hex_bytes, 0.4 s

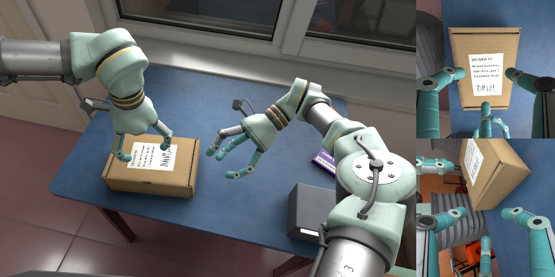R 46 530 317, -76 51 -41, 58 81 -7, 62, tips 0 -43 146, 32 19 147, -32 19 146. L -141 487 335, -3 100 3, -40 -4 91, 77, tips 0 45 147, 39 -23 146, -42 -25 146. Base. Camera 620, 2 81 58, 100 -2 0

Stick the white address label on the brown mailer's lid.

72563F690800800800955800818801800800800800800800C009B86C78008008007AA80080080080080080080F8087FF800800800
